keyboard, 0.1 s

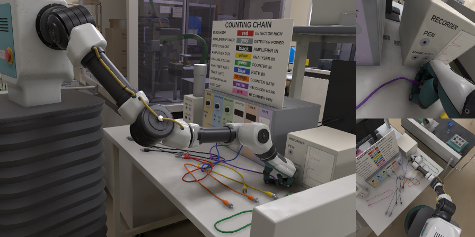R 343 470 900, 0 98 21, 100 0 -3, 5, tips 18 31 106, 19 59 108, 6 44 74, -10 40 66, -21 39 60. Base. Camera 1266, 1 27 96, 100 -3 0

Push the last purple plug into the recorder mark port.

> x4 index 0 2 0
